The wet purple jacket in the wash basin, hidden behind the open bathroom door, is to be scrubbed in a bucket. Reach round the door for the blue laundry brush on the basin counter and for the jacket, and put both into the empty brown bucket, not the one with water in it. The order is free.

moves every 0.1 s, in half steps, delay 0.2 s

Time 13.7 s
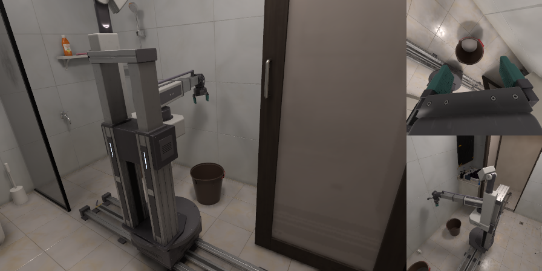C521 R486609714504599509593493535094e476561686

R500552500e500546500
R500540500e500540500
R500522500e500522500
hold
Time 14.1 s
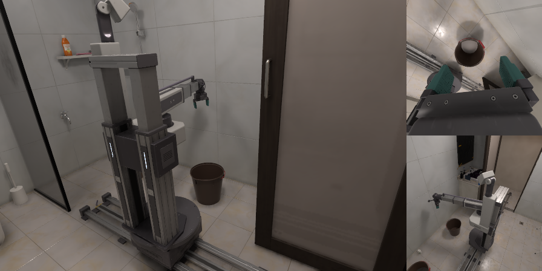C521 R486619714504599509593493535094e476571686

hold
hold
hold
R520500494500488496490
R543498485499476490500
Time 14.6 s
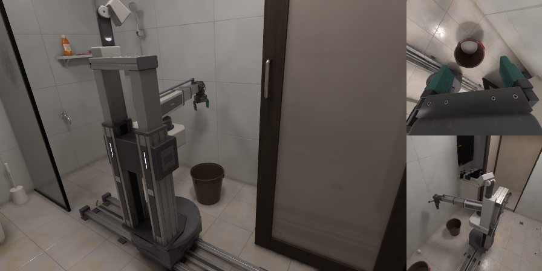C521 R486622714504599510593493535094e476573685

R569498473496462483500
R589498465495450478500
R606496454491440473500
R616494446488434471500
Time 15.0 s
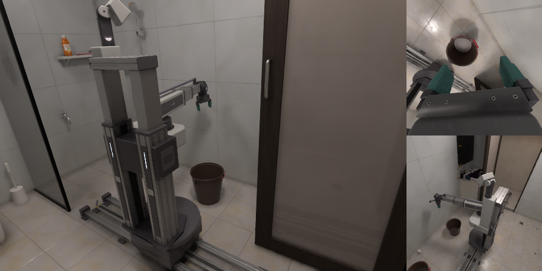C521 R494622711509599510586487549092e481573683

R617492440483432470500
R616490434480430468500
R612488429475430469500
R611488427470432469500
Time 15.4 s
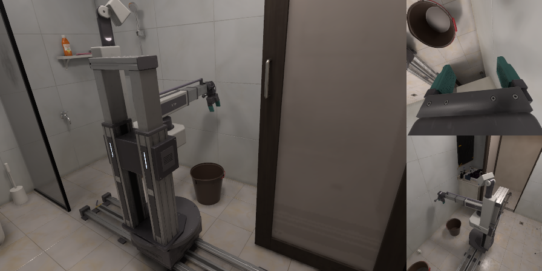C521 R517621701523597510552479583084e494573674

R609486423465432470500
R604484420461432472500
R600482415455434474500
R598480411452436474500
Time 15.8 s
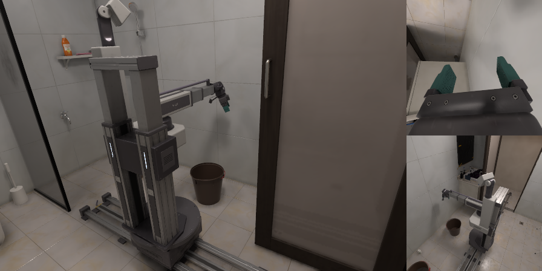C521 R540618686539592506503492600084e506574662

R596480407449434476500
R590478405445436479500
R586478400439438480500
R581476400437440483500
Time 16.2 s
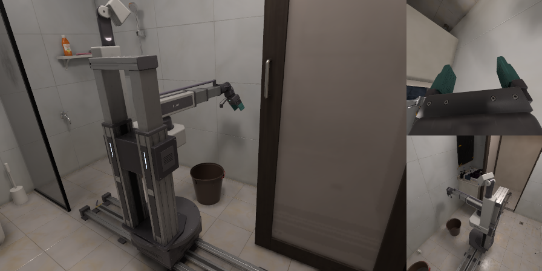C521 R560615668553585499458527587084e517573649

R577474395435444487500
R574472393432446487500
R569472390430448491500
R564472386427452491500
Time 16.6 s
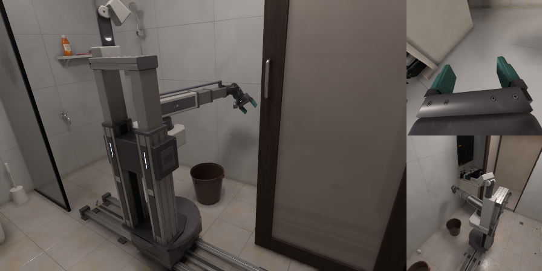C521 R577610647565575490434562542084e526573635

R559470383428456494500
R555468381427462496500
R551466381430466498500
R545468379432472499500
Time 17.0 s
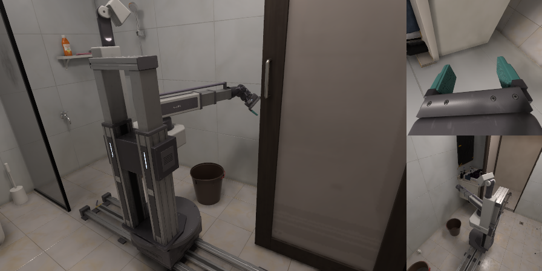C521 R590605624574564480433572483084e533574620

R539466377436478499500
R534466377442484498500
R529464374447490497500
R524464375453496496500
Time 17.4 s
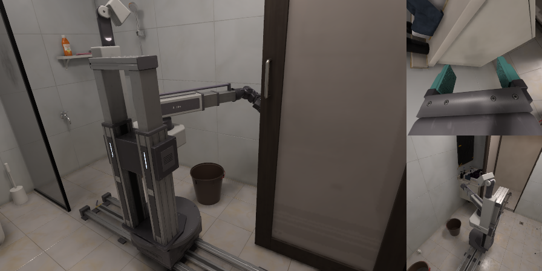C521 R600598599580551468442553438084e538573603

R519464372454498497500
R512466374455500500500
R506468387458500499500
R502472408464500501500
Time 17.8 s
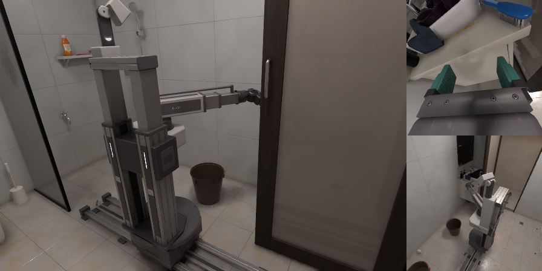C521 R605591573582537457446529421084e541573586

R500480433473500502500
R499486454483500501500
R499492476491502499500
hold
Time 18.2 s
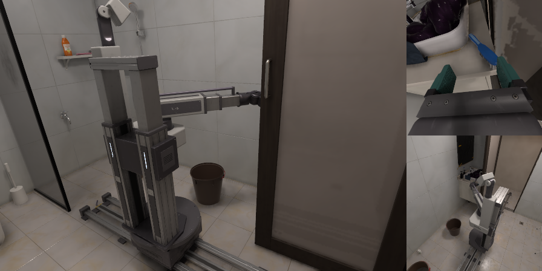C521 R606586554582526450447506416084e541573573

R500500500500500500500
hold
hold
R507504493501500503500
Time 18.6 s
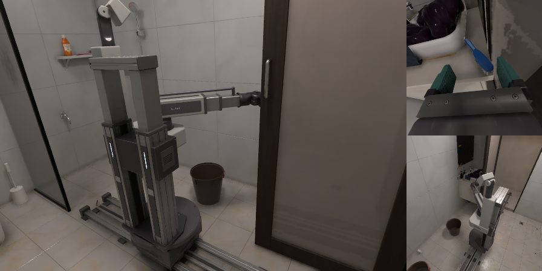C521 R606585551582524448446503416084e541573571

R513508484501502506500
R520514473502502508500
R524520466504502512500
R528524464506500513500
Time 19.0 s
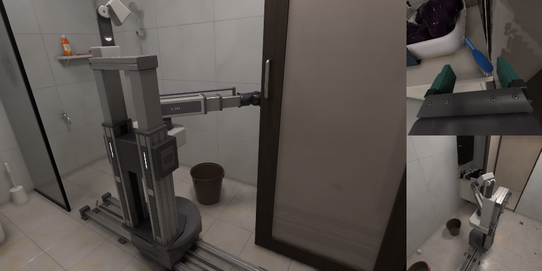C521 R607586549582526448446503416084e542573570

R531526467507500514500
R529528473507500514500
R527526477507500514500
R521520482507500512500
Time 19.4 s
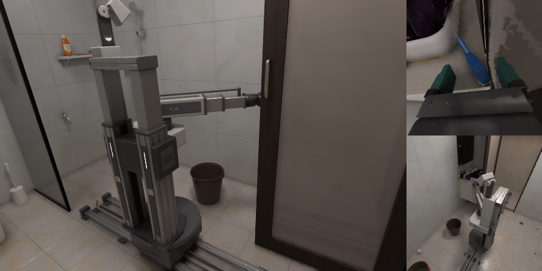C521 R612590542579535449445501416084e549573564

R515514488506500509500
hold
hold
hold
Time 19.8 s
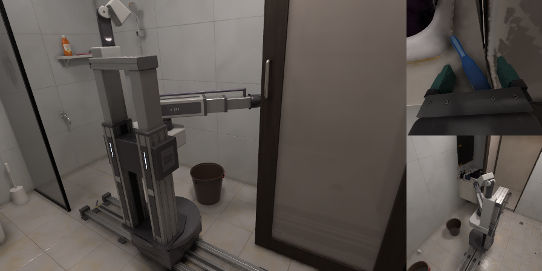C521 R617595539576543451445500416084e555574560

R500500500499500502460
R500500500499500502460
R500500500499500502460
R501500498499500502460
R498500496499500502460
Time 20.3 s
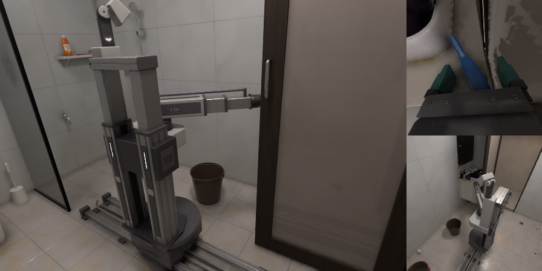C521 R617595538576544451446501416082e556574560

R498500496499500502460
R498500496499502502460
R500500500499500502460
R506500506499500502461
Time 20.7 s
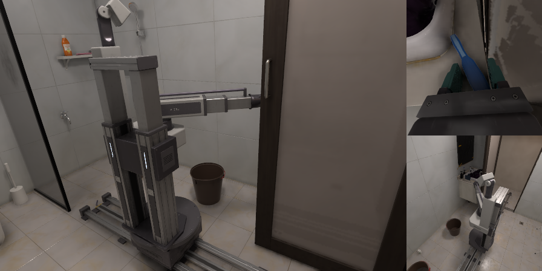C521 R617595538576544452446501416048e555574560

hold
hold
hold
hold
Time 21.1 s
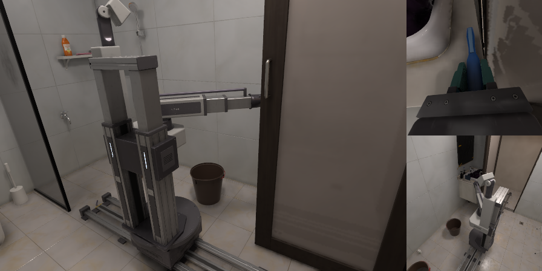C521 R617595538575544450445500417027e556573560

hold
R494492506497500493500
R485480512493500488500
R475466524490500482500
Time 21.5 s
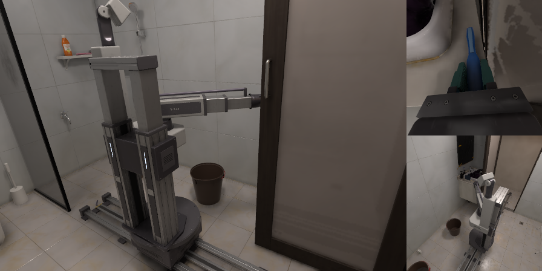C521 R617595538575544451445500416027e556573560

R466460538490500479500
R451470561492500483500
R441486581497498491500
R435500589501496498500
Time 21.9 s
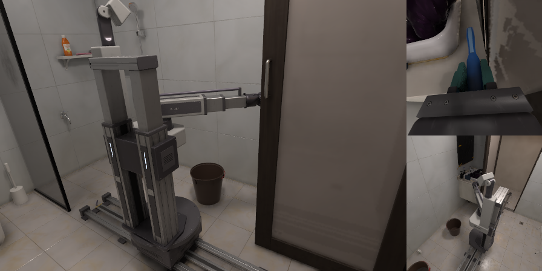C521 R611589545580531448445502416027e549573565

R433510590505496503500
R431518589509498508500
R432526587511498512500
R434536588514498519500
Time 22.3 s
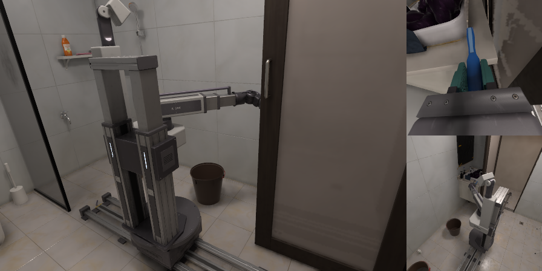C521 R598589563581531450447503415027e536573578

R435544589516498522500
R438548589517498525500
R438552589517496530500
R436554588517494532500
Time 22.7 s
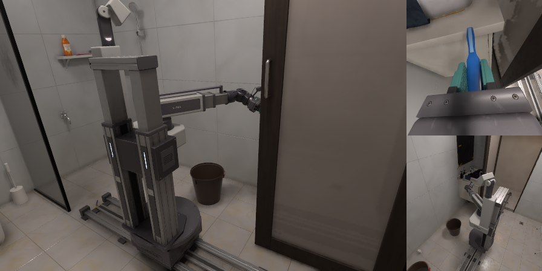C521 R584596581577546455447505415027e525573591

R432552587519494534500
R429550585516494534500
R426546585515492536500
R422544583513490535500
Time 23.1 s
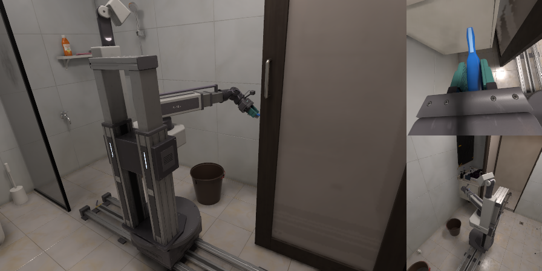C521 R571605599566566464449504414027e518573602

R419540581513490535500
R417536580513490535500
R416534582513490535500
R415530581514490533500
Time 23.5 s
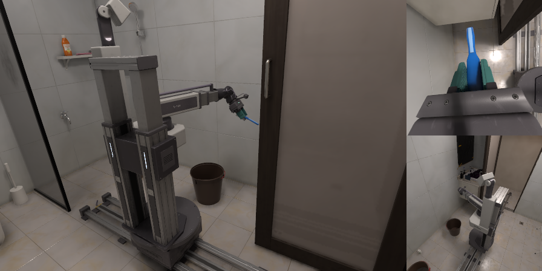C521 R555613615551582474454500411027e511573611

R413526580514490533500
R410522580513490532500
R410518580514490530500
R409516579514490530500
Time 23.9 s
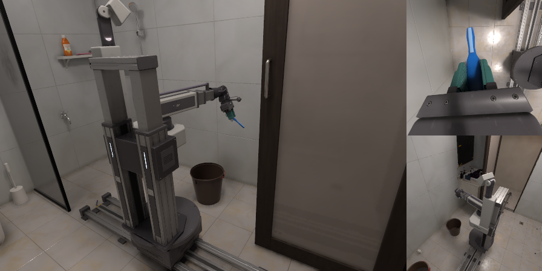C521 R537619631533593485461499408027e504573620

R408512576514490530500
R405510574514490530500
R402506570514490530500
R399504568511490531500
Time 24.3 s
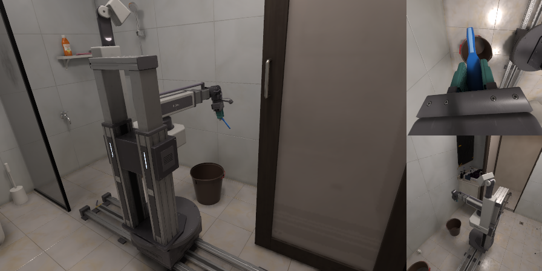C521 R518621647515599495467500406027e497573629

R401500562509490530500
R409498553508490529500
R421496542505492525500
R443496530504494519500
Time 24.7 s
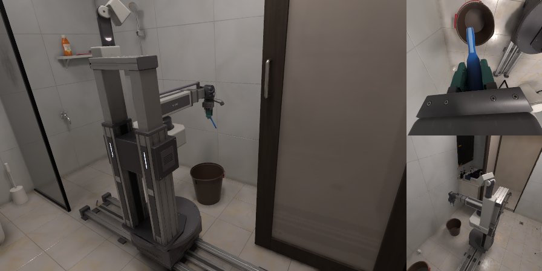C521 R498622660495600502473501404027e488573637

R461498520504496512500
R481498511503498507500
hold
hold
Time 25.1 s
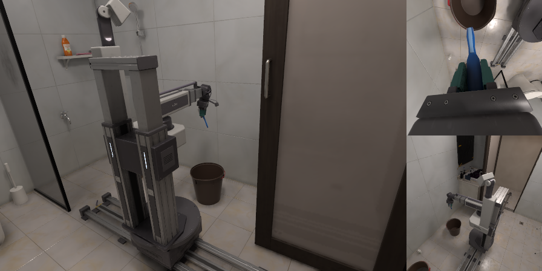C521 R487621666484599504477500403027e483573641

hold
R500502500
R500510500e500510500
R500520500e500520500
R500532500e500532500
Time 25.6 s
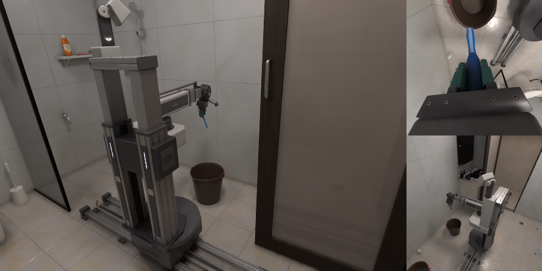C521 R487622666483598505477500403027e483573642

R500542500e500540500
R500550500e500546500
R500558500e497546501
R500560500e497546501
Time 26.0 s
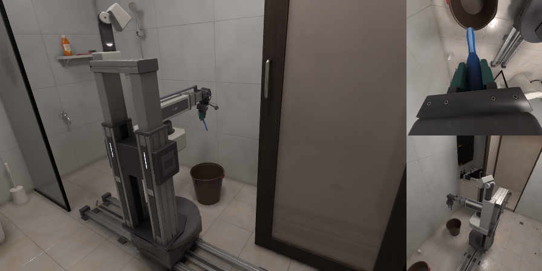C521 R487629666483598505477500403027e483579642

R500558500e500546500
R500560500e500546500
R500558500e500546500
R500558500e500546500
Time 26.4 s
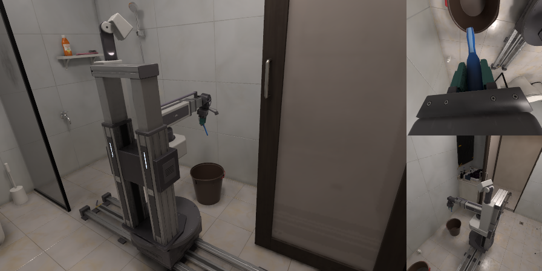C521 R487639666484599504477500403027e483589642

R500560500e500546500
R500560500e500546500
R500558500e500546500
R500558500e500546500
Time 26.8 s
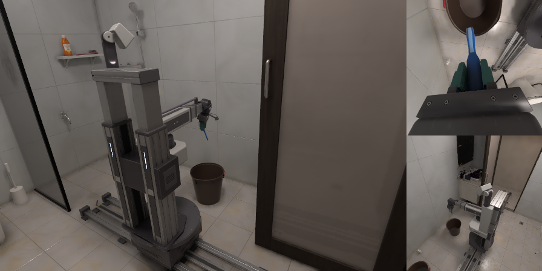C521 R487649666484599504477500403027e483599642

R500558500e500546500
R500560500e500546500
R500560500e500546500
R500560500e500546500
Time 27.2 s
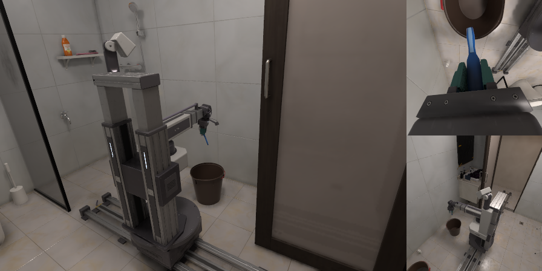C521 R487659666484599504477500403027e483609642

R500558500e500546500
R500558500e500546500
R500554500e503546499
R500544500e503546499
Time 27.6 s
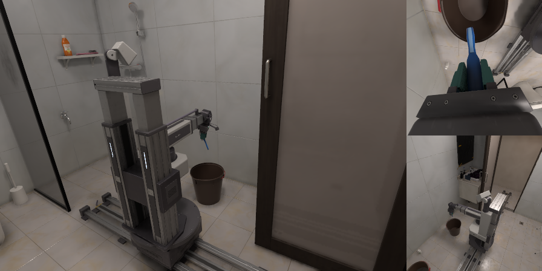C521 R487669666484599504477500403027e483619642

R500532500e503532499
R500516500e502516501
hold
hold
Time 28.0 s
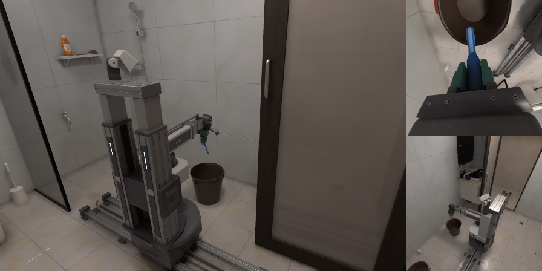C521 R487677666483598505477501403027e483628642

hold
R500502500
R500508500e500510500
R500520500e500520500
R500532500e500532500
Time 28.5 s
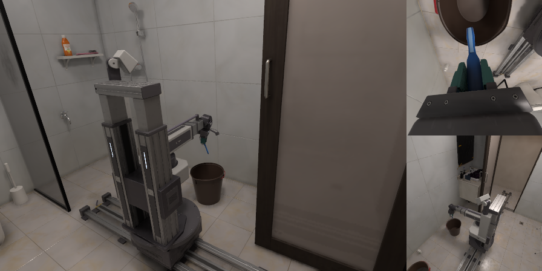C521 R487677666483598505477501403027e483629642

R500542500e500540500
R500550500e500544500
R500558500e499546502
R500560500e497546501
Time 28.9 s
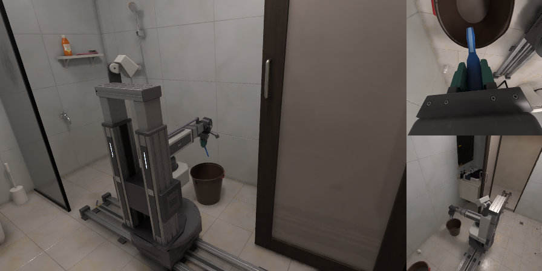C521 R487684666483598505477501403027e483635642

R500558500e500546500
R500560500e500546500
R500558500e500546500
R500558500e500546500
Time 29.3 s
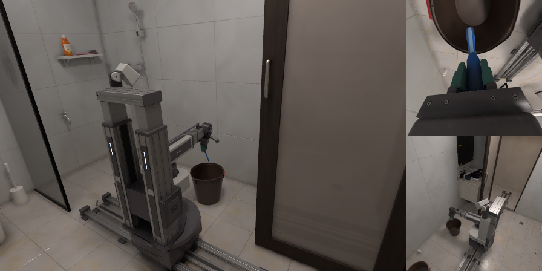C521 R487694666484599504477500403027e483645642

R500558500e500546500
R500560500e500546500
R500560500e500546500
R500558500e500546500
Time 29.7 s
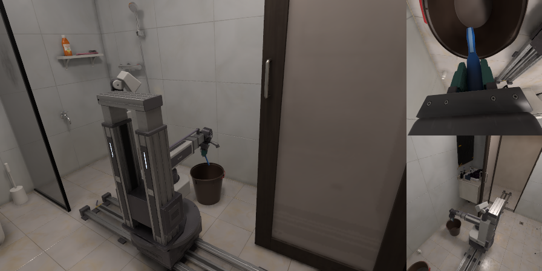C521 R487704666484599504477500403027e483655642

R500560500e500546500
R500560500e500546500
R500560500e500546500
R500560500e500546500
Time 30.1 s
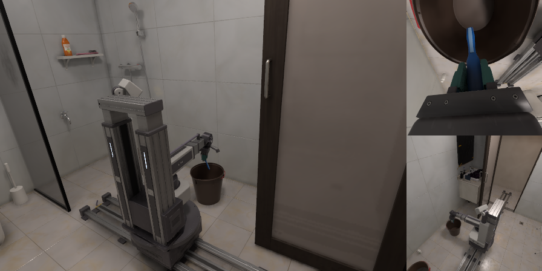C521 R487714666484599504477500403027e483665642

R500558500e502546501
R500558500e502546501
R500552500e503546499
R500546500e503546499
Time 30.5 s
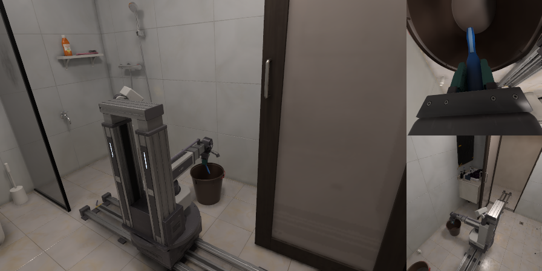C521 R487724666484599504477500403027e483675642

R500532500e503532499
R500516500e502516501
hold
hold
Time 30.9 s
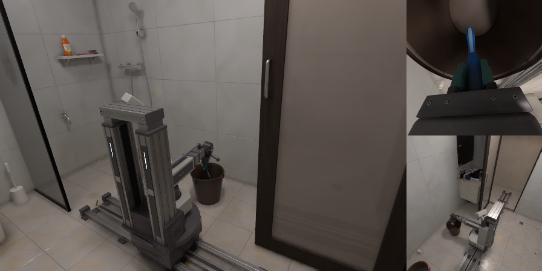C521 R487732666483598505477501403027e483684642

hold
R500500500500500500540
R500500500500500500540
R500500500500500500540
R500500500500500500540
R500500500500500500540
R500500500500500500540
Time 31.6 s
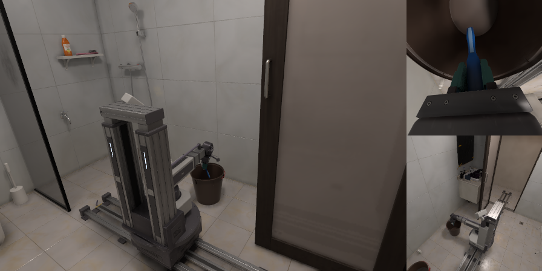C521 R487732666483598505477501403027e483684642

R500500500500500500540
R500500500500500500540
R500500500500500500534
hold
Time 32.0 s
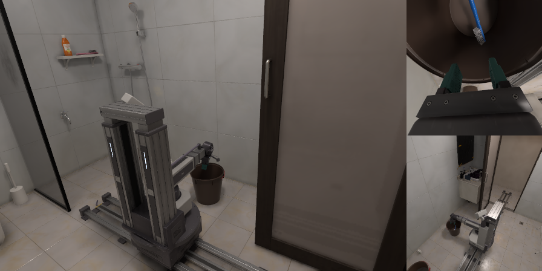C521 R487732666483598505477501403060e483684642

hold
hold
hold
hold
